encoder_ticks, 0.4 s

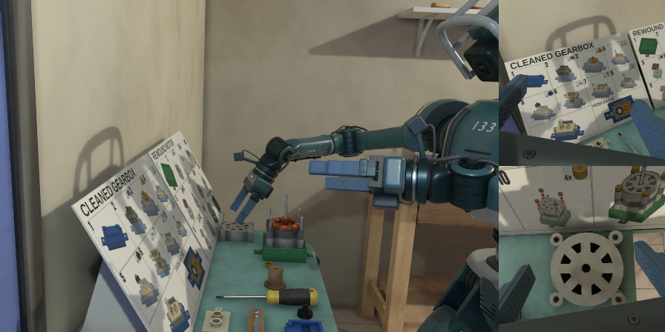R joints 65 59 -70 99 -122 64 38, 572 -310 71, 52 3 -85, 6 -100 0, 106. L joints 35 84 -35 138 14 -26 -130, 476 220 297, 89 -45 -7, -44 -81 -38, 110. Torso joints 396. Base. Camera 670 921 453, -10 -98 -20, -99 9 4
2783,2716,1255,3171,659,2781,2486,106,2446,2999,1649,3618,2210,1755,566,110,396,0,0,2048

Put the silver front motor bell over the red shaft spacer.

2774,2714,1253,3167,650,2772,2488,106,2447,2999,1649,3618,2211,1755,566,110,396,0,0,2048
